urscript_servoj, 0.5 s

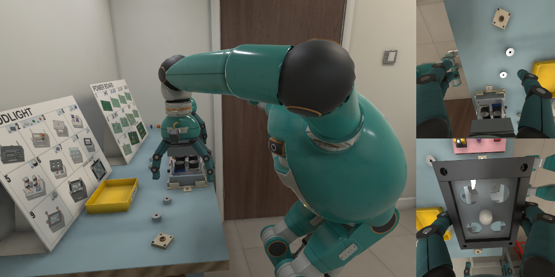R joints 144 46 -85 95 -64 89 78, 465 5 136, -3 0 -100, -100 -1 3, 105, tips 0 -62 146, 12 60 147, -12 60 147. L joints 143 85 -95 113 -67 89 47, 467 236 120, 0 0 -100, 99 -16 0, 117, tips 0 68 146, 12 -66 147, -12 -67 147. Torso joints 317. Base. Camera 437 776 365, -6 -96 -28, -100 7 -3
servoj([2.5071, 0.7956, -1.4835, 1.6507, -1.1111, 1.5606, 1.3694]) # right
rq_move(43) # right
set_thumb([0.000, -0.062, 0.146]) # right
set_index([0.012, 0.060, 0.147]) # right
set_middle([-0.012, 0.060, 0.147]) # right
servoj([2.5042, 1.4770, -1.6525, 1.9781, -1.1682, 1.5590, 0.8287]) # left
rq_move(18) # left
set_thumb([0.000, 0.068, 0.146]) # left
set_index([0.012, -0.066, 0.147]) # left
set_middle([-0.012, -0.067, 0.147]) # left
set_torso([0.317])
set_base([0.000, 0.000, 0.0000])

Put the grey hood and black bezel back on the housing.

servoj([2.4737, 0.7934, -1.4982, 1.6803, -1.1444, 1.5233, 1.3847]) # right
rq_move(73) # right
set_thumb([0.000, -0.047, 0.148]) # right
set_index([0.012, 0.050, 0.148]) # right
set_middle([-0.012, 0.046, 0.149]) # right
rq_move(84) # left
set_thumb([0.000, 0.053, 0.146]) # left
set_index([0.012, -0.046, 0.147]) # left
set_middle([-0.012, -0.043, 0.146]) # left
